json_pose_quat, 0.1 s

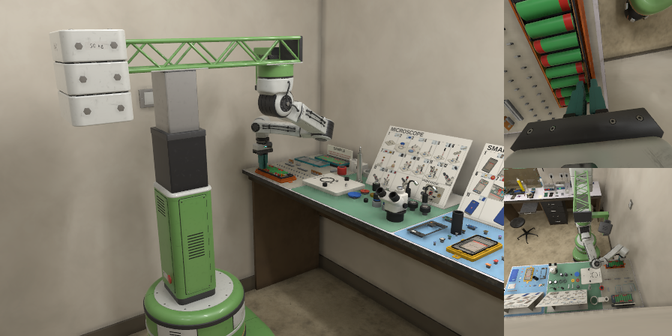R 524 414 46, 0 0 -100, -100 -2 0, 12. Base. Camera -643 -1448 671, 49 83 -28, 86 -51 -3
{"arm": {"position": [0.524, 0.414, 0.046], "rotation": [0.000, -0.714, 0.700, 0.000], "gripper": 0.012}, "base": [0.000, 0.000, 0.000]}

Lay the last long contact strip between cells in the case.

{"arm": {"position": [0.524, 0.414, 0.051], "rotation": [0.001, -0.713, 0.701, 0.000]}}
